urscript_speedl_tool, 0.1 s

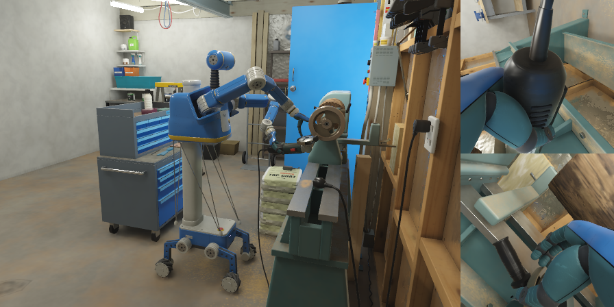R 470 357 2000, 13 99 -11, 96 -15 -24, 46, tips 15 17 125, 22 77 125, 4 77 125. L 340 469 2022, 77 57 -29, 40 -8 91, 37, tips 16 -28 123, 22 -78 126, 11 -82 125. Base. Camera 1373, 0 24 97, 100 -1 0

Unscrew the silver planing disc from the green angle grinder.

speedl(in_tool([0.000, 0.006, -0.010, 0.00, 0.00, 0.00]), a=5) # right
rq_move(134) # right
set_thumb([0.000, 0.000, 0.000]) # right
set_index([0.000, 0.000, 0.000]) # right
set_middle([0.000, 0.000, 0.000]) # right
speedl(in_tool([0.000, 0.000, 0.000, 0.00, 0.00, 0.00]), a=5) # left
rq_move(196) # left
set_thumb([0.000, 0.000, 0.000]) # left
set_index([0.000, 0.000, 0.000]) # left
set_middle([0.000, 0.000, 0.000]) # left
set_base([0.000, 0.000, 0.00])
